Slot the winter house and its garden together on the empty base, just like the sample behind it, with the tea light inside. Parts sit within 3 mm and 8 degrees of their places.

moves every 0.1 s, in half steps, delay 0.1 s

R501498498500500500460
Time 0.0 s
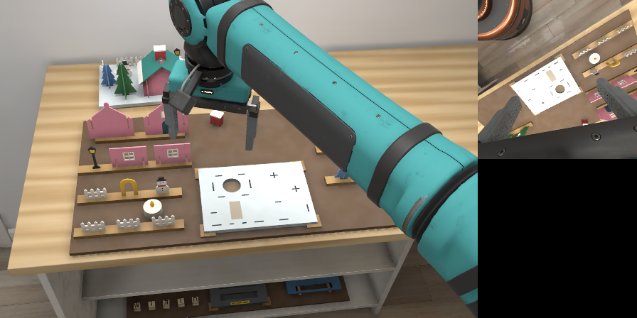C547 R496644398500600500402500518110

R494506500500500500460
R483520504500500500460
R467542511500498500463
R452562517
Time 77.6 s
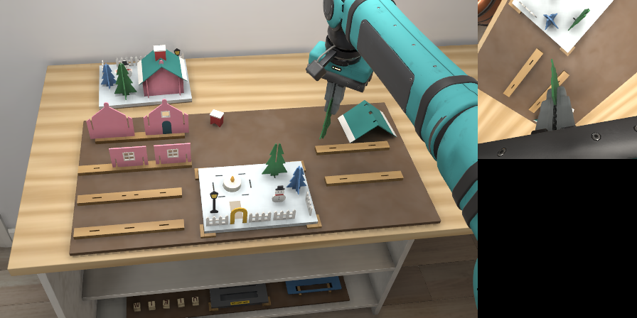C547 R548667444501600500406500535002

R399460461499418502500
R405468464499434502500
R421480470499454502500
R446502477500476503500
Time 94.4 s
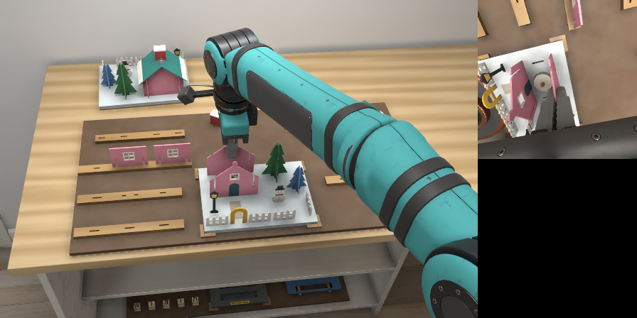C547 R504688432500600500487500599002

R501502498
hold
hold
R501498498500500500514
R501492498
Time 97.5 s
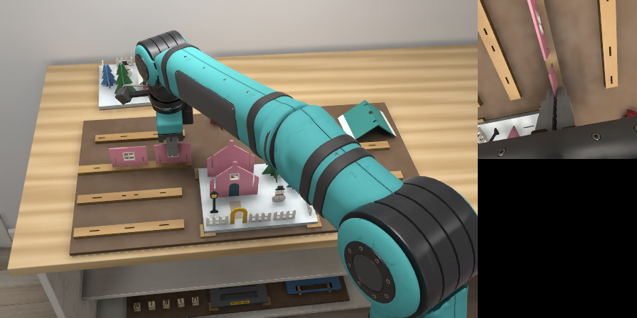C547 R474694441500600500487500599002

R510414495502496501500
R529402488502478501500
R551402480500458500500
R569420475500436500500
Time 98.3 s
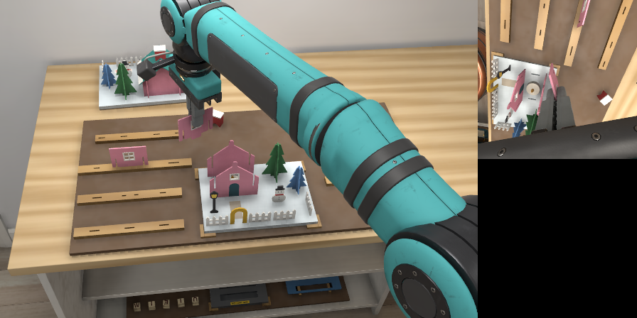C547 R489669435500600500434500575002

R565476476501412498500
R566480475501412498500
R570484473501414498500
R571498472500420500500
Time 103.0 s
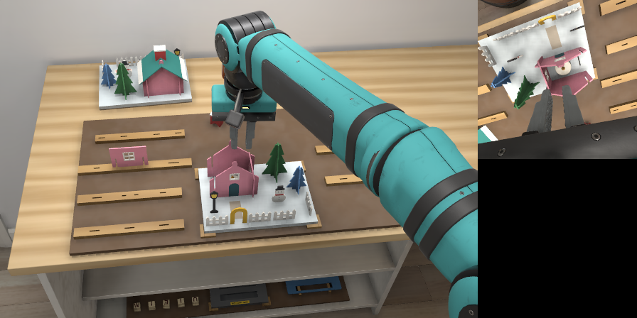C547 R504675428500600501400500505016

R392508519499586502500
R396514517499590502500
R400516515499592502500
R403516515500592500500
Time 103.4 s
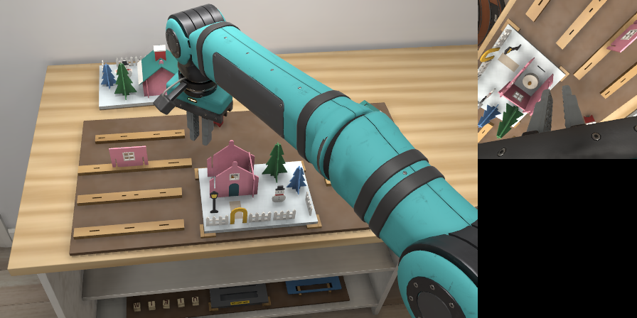C547 R484677432500600500419500558016

R400518515500592500500
R396522517502590501500
R391528517502584501500
R391538517500574500500
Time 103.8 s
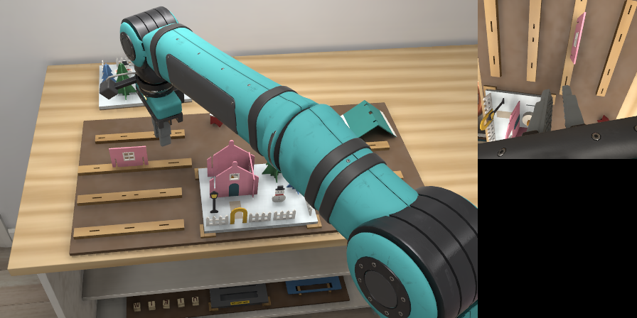C547 R465682435500600501464500593016

R412552514499550502500
R438562511499526502500
R471556504500510503500
R490542499
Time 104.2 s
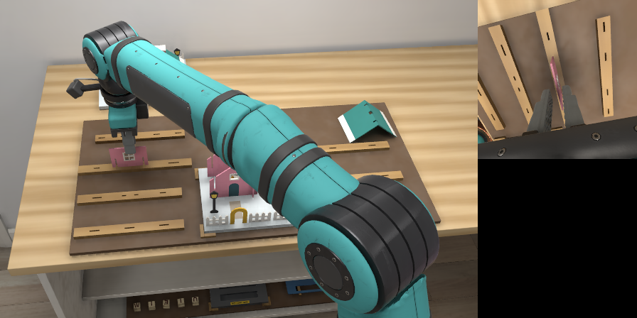C547 R452693438500600500487500599016

R500522497
R501508498
hold
hold
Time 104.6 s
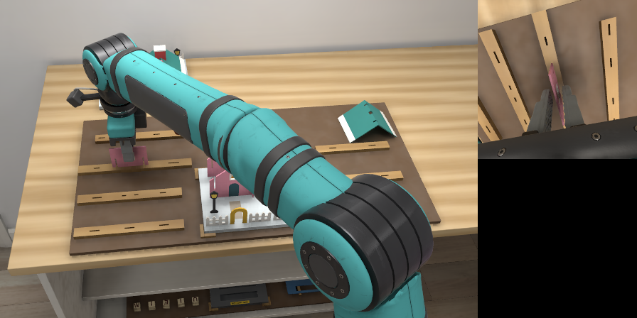C547 R451696438500600500487500599016

hold
R503496497500500500484
hold
hold
hold
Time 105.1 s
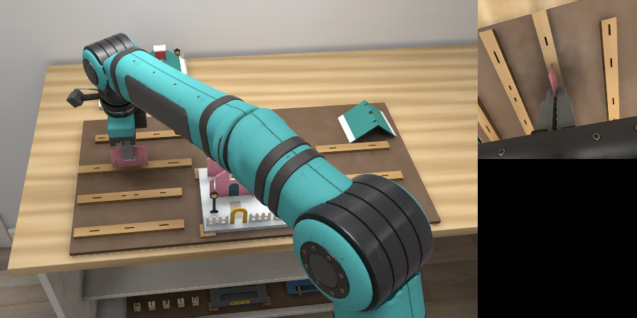C547 R451696438500600500487500599002

R501494498
R501484498
R503468497500498500500
R515450492500492500500
R532440488500482500500
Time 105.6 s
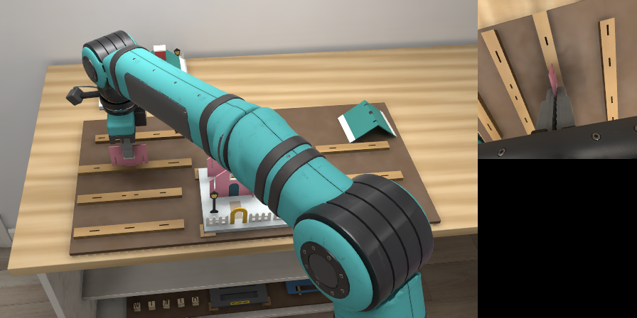C547 R451693438500600500487500599002

R555444481500460500500
R572452477500438500500
R576466475501424498500
R572472477503418500500
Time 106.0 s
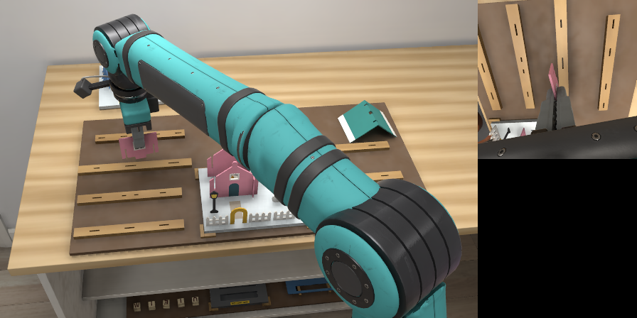C547 R462684434500600500459500591002

R566478478501416498500
R565478479500416500500
R565478479500416500500
R565478476500416500500
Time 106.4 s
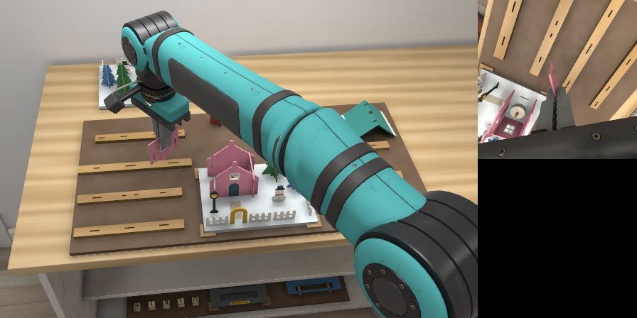C547 R474680431500600500418500557002

R569476475500416500500
R575476474500420500500
R575482477500430500500
R569492477500446500500
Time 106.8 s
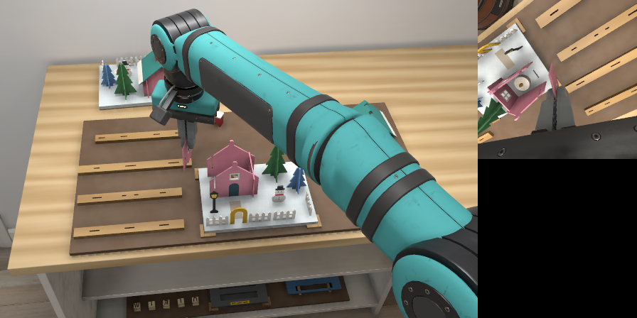C547 R487676427500600500400500507002

R548508483501468498500
R528518489
R512518495
R505508497500500500500
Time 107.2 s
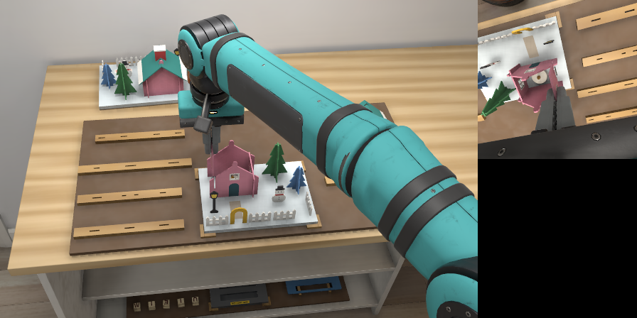C547 R495678424500600500401500487002

R503498497
hold
R501496498
hold
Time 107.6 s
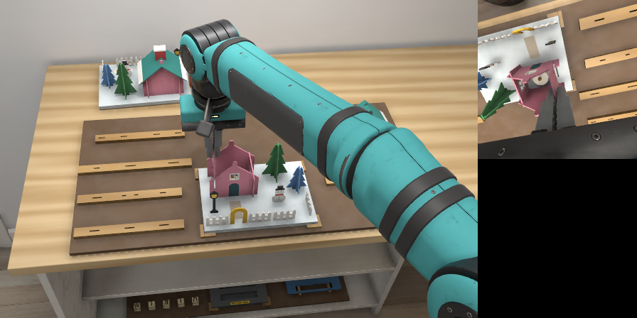C547 R495679424500600500401500487002

R501498498
R503502497
R503512497
R503520497
R501530498
R501532498
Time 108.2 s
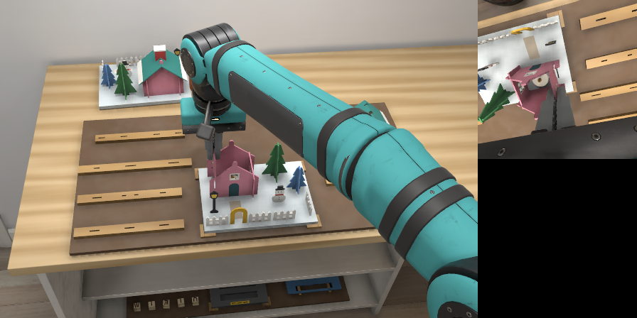C547 R495682424500600500401500487002

R501528498
R501520498
R501514498
R501512498
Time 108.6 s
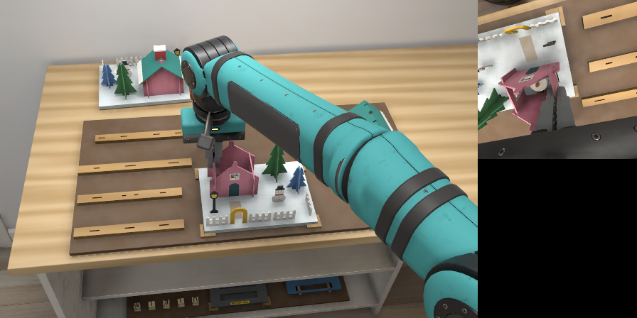C547 R495687424500600500401500487002

R501514498
R501516498
R500520497
R501520496
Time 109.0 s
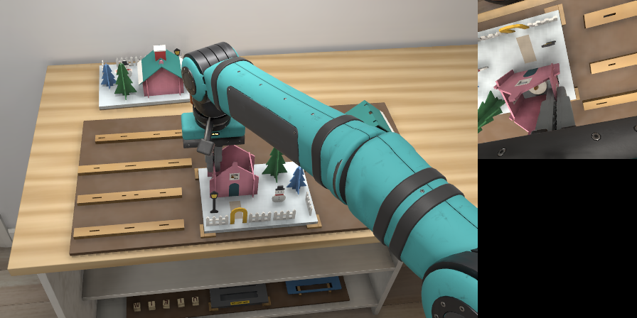C547 R495690424500600500401500487002

R503518497
R501514498
R501512498
R501510498
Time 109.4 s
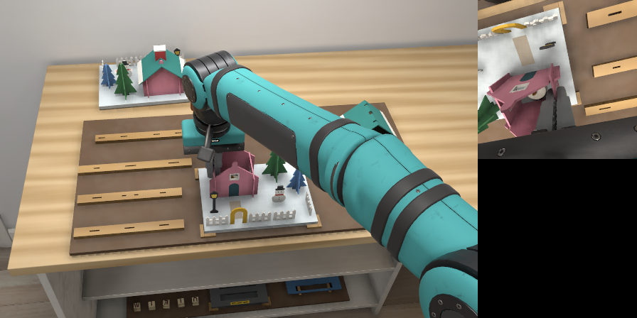C547 R495694424500600500401500487002

hold
hold
R501498498500500500540
R501494498502500501540
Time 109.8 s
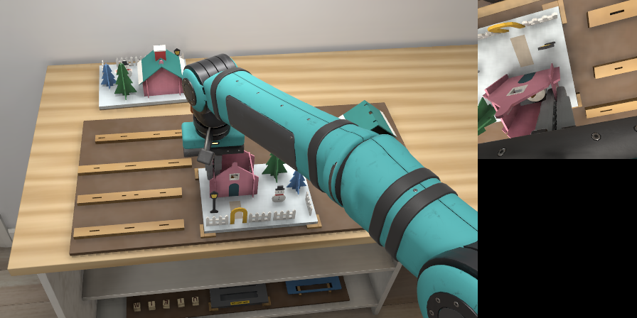C547 R495695424500600500401500487002

R503474497502500501540
R503448497502500501540
R506420500500500500540
R512408505500500500530
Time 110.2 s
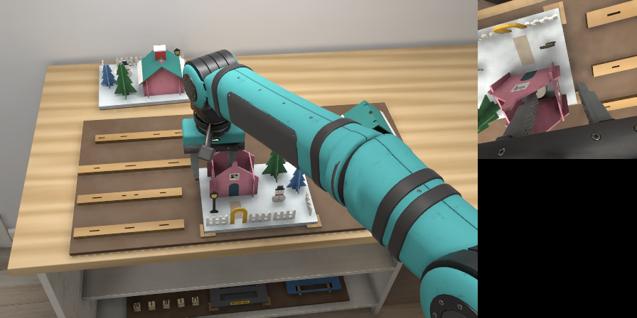C547 R495690424500600500401500488078

R530414515500506500500
R552430526500514500500
R578458540500526500500
R598480552500538500500
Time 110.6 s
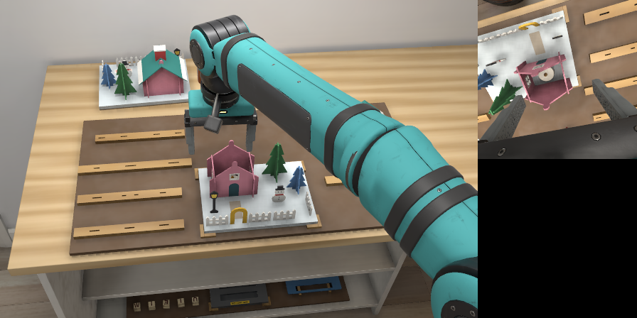C547 R502675428500600500400500493098

R608498558500550500500
R611508561500556500500
R611514561501562498500
R611516561501566498500
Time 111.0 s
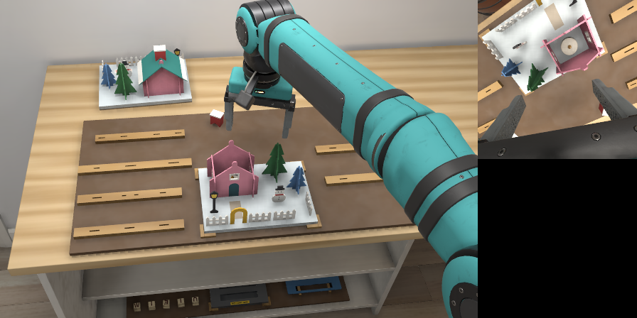C547 R521675439499600500403499525098

R610518559500568497500
R611518561498570499500
R611516561500570500500
R611516561501570498500
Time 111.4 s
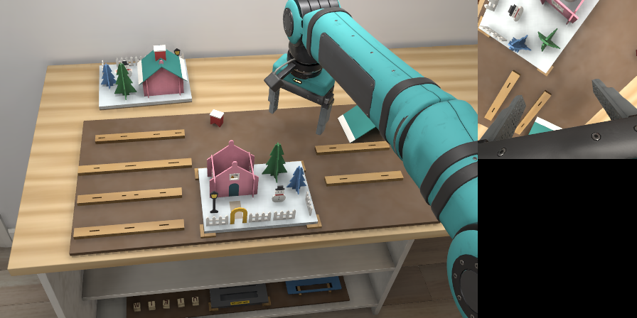C547 R541679450499600500423500564098

R610516559501566498500
R610516559500562497500
R611516561501556498500
R610518559501550498500
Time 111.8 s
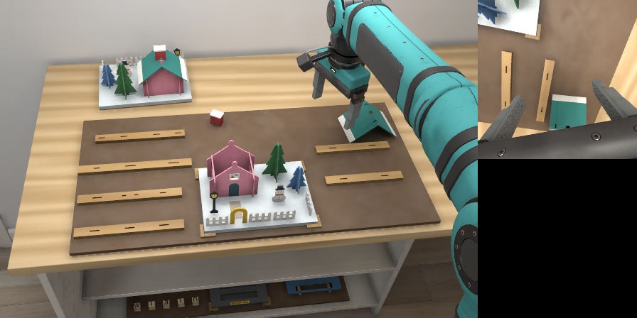C547 R562682462499600500456500590098

R602524556501538498500
R589530550500528500500
R562536535
R537536518501506498500
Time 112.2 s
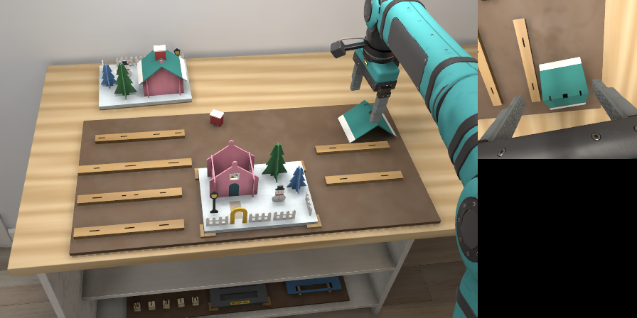C547 R579687472499600500479500598098

R516526506
hold
hold
R500496497500500500500
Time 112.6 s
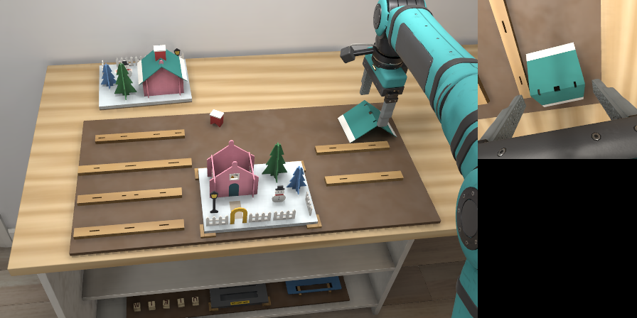C547 R583692474500600500480500598098

hold
R500498497
R500504497
R498512499
R498526499
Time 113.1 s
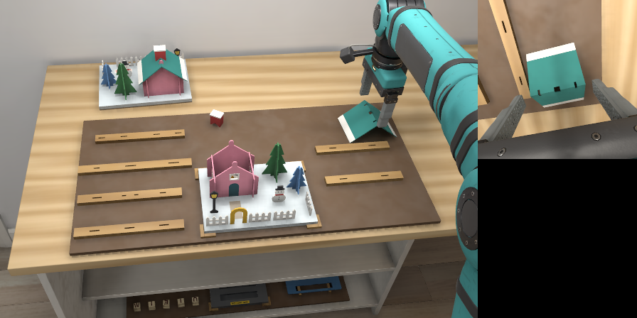C547 R583693474500600500480500598098

R500536497
R501534496
R501520498
R501506498
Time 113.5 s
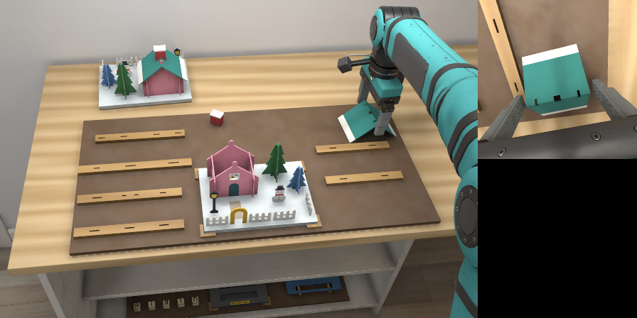C547 R582699474500600500480500598098

hold
hold
R500498497
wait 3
R501498498500498500485
hold
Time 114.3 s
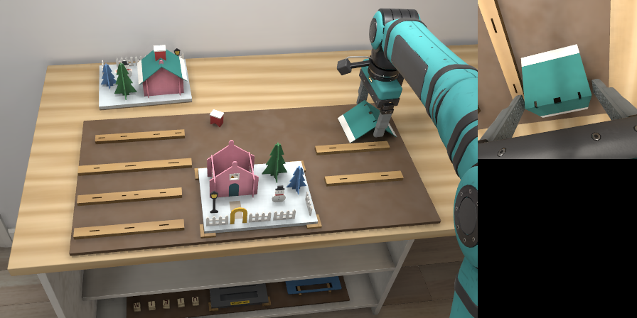C547 R582699474500600500480500598098

hold
hold
R501486498
R501464498
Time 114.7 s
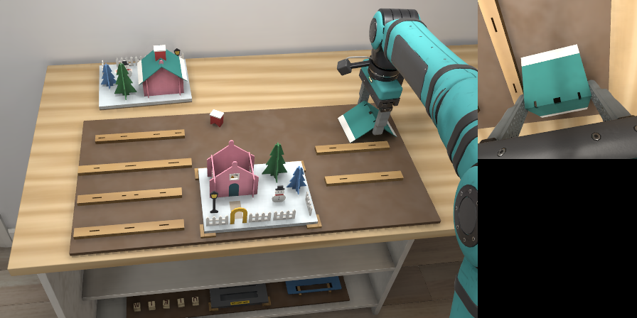C547 R582699474500600500479500598084

R498436496
R495410493
R480402486
R461408475500502500500
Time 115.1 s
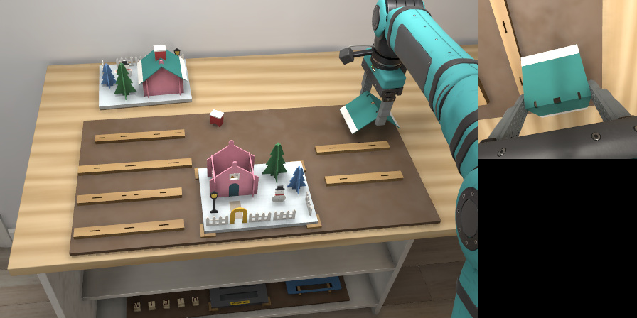C547 R582687473500600500479500598084

R437426460
R418444446500502500500
R404462437500502500500
R398474434
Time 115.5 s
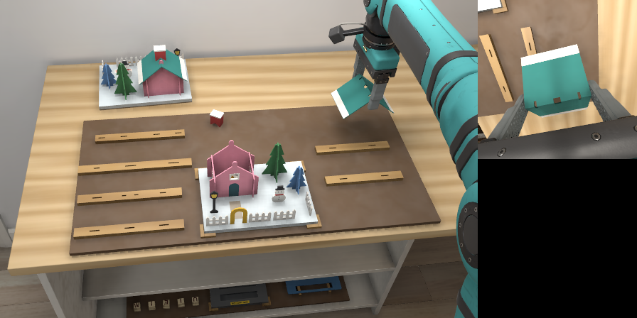C547 R570675466500600500480500598084

R398480434499504502500
R397484433499504502500
R397486433499504502500
R397486433500504500500
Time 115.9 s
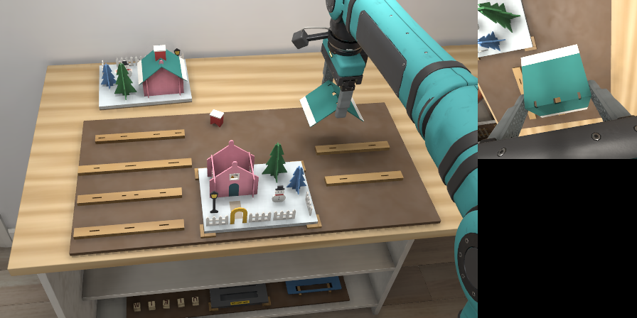C547 R550672454500600500483500598084

R397484433
R397484433500504503500
R397484433
R397486433499504502500
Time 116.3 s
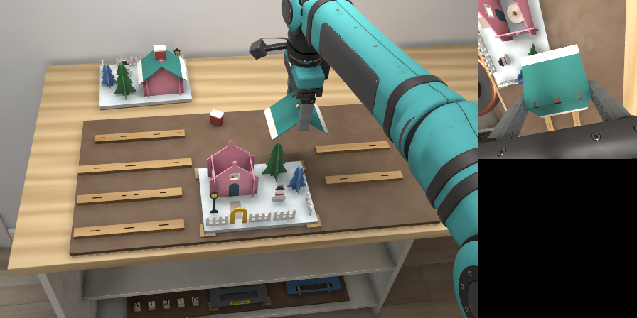C547 R531669442500600501485500599084

R398494434
R401508437
R415528446500502503500
R436548458
